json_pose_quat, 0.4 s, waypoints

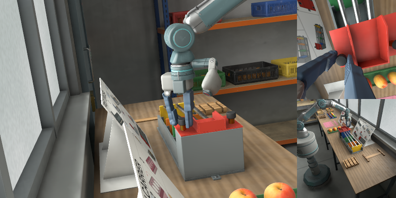R 431 -563 1009, -1 0 -100, -8 100 0, 26. Base. Camera 1349 -153 1343, -84 -48 -24, -47 87 -11
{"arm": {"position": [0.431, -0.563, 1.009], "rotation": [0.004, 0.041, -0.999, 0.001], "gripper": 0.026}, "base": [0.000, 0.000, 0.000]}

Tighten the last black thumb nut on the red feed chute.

{"arm": {"position": [0.442, -0.567, 1.009], "rotation": [-0.001, -0.411, -0.912, 0.005], "gripper": 0.000}}
